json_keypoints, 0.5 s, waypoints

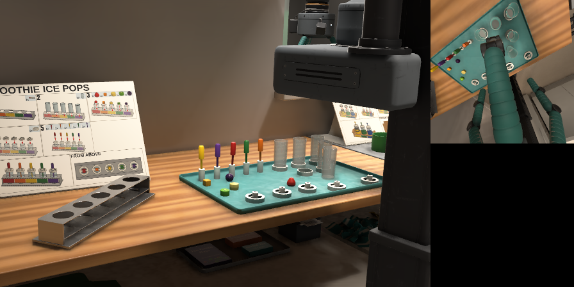R 447 -317 270, 0 0 -100, 0 -100 0, 128. Base. Camera -497 865 445, 73 -64 -23, -65 -76 2
{"arm": {"points": [447.5, -316.6, 389.9, 447.5, -242.6, 269.9, 447.5, -390.6, 269.9]}, "base": [0.0, 0.0, 0.000]}

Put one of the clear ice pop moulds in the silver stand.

{"arm": {"points": [486.2, -313.1, 415.9, 512.2, -271.3, 296.0, 460.6, -354.5, 295.8]}, "base": [0.0, 0.1, 0.000]}
